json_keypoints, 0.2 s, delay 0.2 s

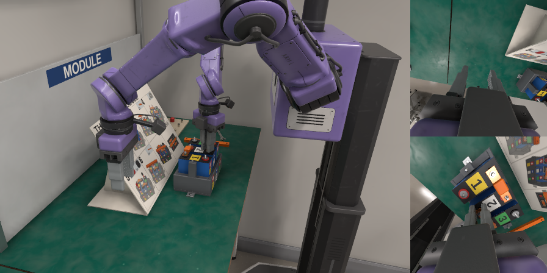R 317 -4 934, 0 0 -100, 86 -51 0, 13. L 466 337 1013, 0 0 -100, -3 -100 0, 46. Base. Camera 195 943 1435, 12 -89 -44, -99 -15 3
{"right": {"points": [316.9, -3.7, 1054.1, 302.9, 4.6, 934.1, 331.4, -12.4, 934.2]}, "left": {"points": [466.7, 336.9, 1132.8, 465.6, 304.2, 1012.8, 467.3, 369.9, 1012.9]}, "base": [0.0, 0.0, 0.000]}

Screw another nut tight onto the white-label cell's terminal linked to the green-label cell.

{"right": {"points": [307.4, -4.4, 1054.0, 293.2, -12.7, 934.0, 321.9, 4.1, 934.0]}, "left": {"points": [467.0, 336.5, 1132.9, 465.9, 303.8, 1012.8, 467.5, 369.6, 1012.9]}, "base": [0.1, 0.0, 0.000]}
